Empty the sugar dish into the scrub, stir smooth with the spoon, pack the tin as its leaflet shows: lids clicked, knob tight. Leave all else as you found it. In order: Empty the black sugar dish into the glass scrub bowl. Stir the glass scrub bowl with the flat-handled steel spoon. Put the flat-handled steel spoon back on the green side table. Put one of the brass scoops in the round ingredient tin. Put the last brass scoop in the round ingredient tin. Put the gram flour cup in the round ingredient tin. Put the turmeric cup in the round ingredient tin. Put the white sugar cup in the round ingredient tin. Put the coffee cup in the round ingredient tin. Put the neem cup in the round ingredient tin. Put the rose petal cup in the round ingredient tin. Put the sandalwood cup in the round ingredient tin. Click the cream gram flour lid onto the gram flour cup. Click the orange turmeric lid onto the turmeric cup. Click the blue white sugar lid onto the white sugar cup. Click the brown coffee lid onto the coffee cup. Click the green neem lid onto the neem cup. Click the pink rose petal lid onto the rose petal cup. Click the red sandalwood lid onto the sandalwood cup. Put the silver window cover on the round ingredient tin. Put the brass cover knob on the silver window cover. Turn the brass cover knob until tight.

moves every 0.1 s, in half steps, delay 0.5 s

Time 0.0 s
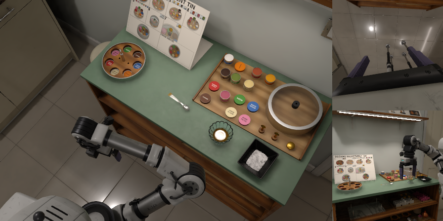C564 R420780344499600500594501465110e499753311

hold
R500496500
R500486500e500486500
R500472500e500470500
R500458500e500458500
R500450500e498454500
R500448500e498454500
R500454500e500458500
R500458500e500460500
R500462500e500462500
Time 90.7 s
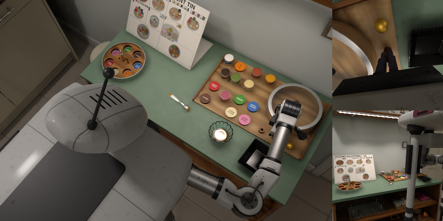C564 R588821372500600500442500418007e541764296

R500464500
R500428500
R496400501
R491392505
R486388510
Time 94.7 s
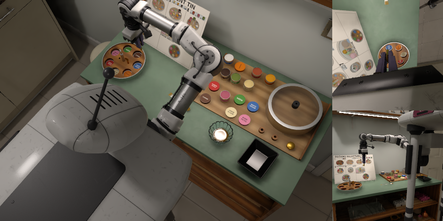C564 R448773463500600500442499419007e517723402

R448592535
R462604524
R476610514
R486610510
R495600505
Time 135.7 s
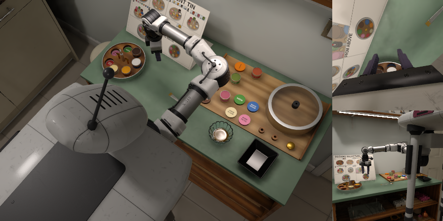C564 R470804470500600501504501400053e524740402

R610500466
R610500468500496500500
R612500471500496500500
R611502475500494500500
R613504477
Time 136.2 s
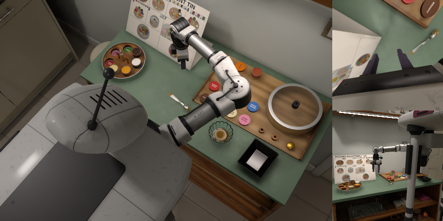C564 R498804458500600500508500400053e540740381

R613508479498496500500
R611514479498496500500
R602524479500496498500
R579536484500496498500
R552542490
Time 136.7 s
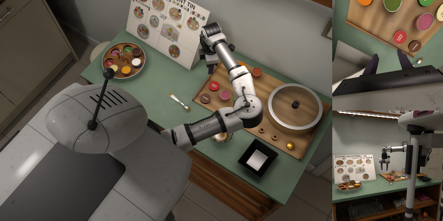C564 R527804450499600500513500401053e547741363

R525530496
hold
hold
hold
R500514500
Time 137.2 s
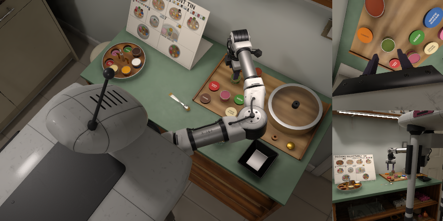C564 R552810445500600500516500401053e550745355

R500530500
R498536498
R498532500
R500520500
hold
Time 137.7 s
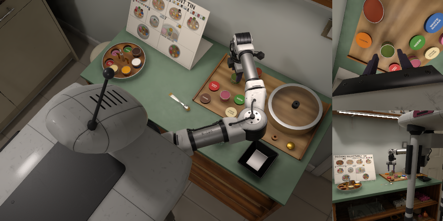C564 R554813444500600500516500401053e550747355

hold
R500500500500500500478
hold
hold
hold
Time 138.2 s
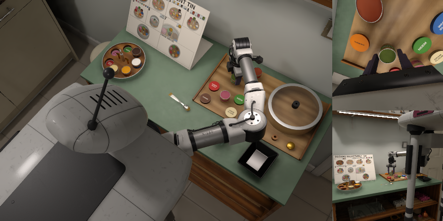C564 R554820444500600500516500401053e550751355

hold
hold
R498494500
R496464501500498500500
R487432504
